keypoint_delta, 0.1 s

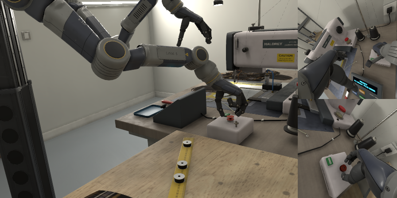R 259 338 907, 1 100 0, 100 -1 -4, 37, tips 15 21 124, 24 73 125, 6 73 125, -10 40 65, -22 40 59. L 166 94 1062, 0 100 0, -100 0 -6, 96, tips 15 12 123, 21 -106 124, 4 -106 125, -13 -107 122, -28 -104 102. Camera 1226, -2 28 96, 100 9 0

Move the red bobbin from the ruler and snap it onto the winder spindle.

R491465501496500499505500499t500500500i500500500m500501500r500500500l500499501 L500500500
